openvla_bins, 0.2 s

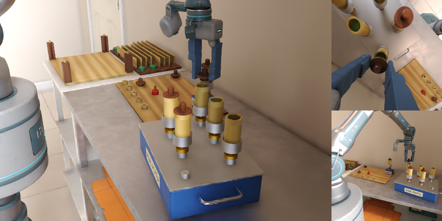R 89 -100 1001, 3 91 42, -78 -25 58, 40. Base. Camera 572, -1 -90 -43

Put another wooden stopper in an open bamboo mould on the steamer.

124 133 125 128 128 128 84 128 128 128
